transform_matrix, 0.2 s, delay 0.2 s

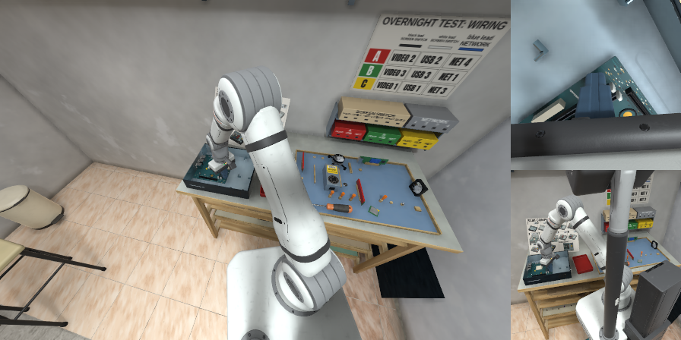R 528 225 884, 0 0 -100, -63 78 0, 0. Base. Camera -1 140 1536, 64 -8 -76, -12 -99 0
matrix: -0.779 -0.627 -0.002 0.528 -0.627 0.779 0.004 0.225 -0.001 0.004 -1.000 0.884; gripper: 0.000
base: 0.000 0.000 0.000

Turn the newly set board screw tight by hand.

matrix: -0.694 -0.720 -0.003 0.528 -0.720 0.694 -0.003 0.224 0.004 0.000 -1.000 0.887
